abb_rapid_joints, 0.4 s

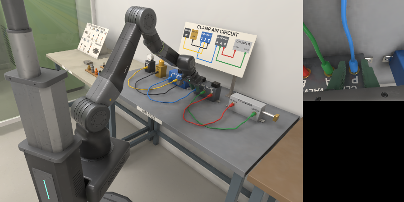R joints 23 46 76 -6 26 10, 658 -329 49, 48 -25 -84, 46 89 0, 29. Torso joints 400. Base. Camera -554 -466 603, 83 28 -48, 34 -94 4
MoveAbsJ [22.5,46.0,75.9,-5.8,25.8,9.6], vmax, fine, tool0;
g_MoveTo 28.5;
Set_torso [400.2];
Set_base [0.0,0.0,0.0];

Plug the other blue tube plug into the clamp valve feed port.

MoveAbsJ [22.4,43.0,77.9,-5.7,27.0,9.6], vmax, fine, tool0;
Set_base [-0.1,0.0,0.0];
